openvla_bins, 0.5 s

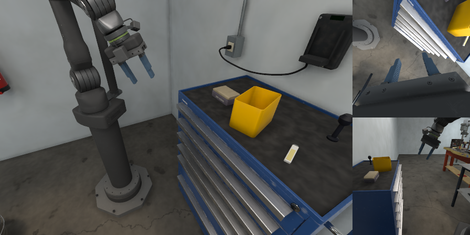R -112 -135 558, 39 71 58, 91 -20 -37, 58. Camera 594, -1 -81 -58

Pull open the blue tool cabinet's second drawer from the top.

172 205 140 132 145 58 135
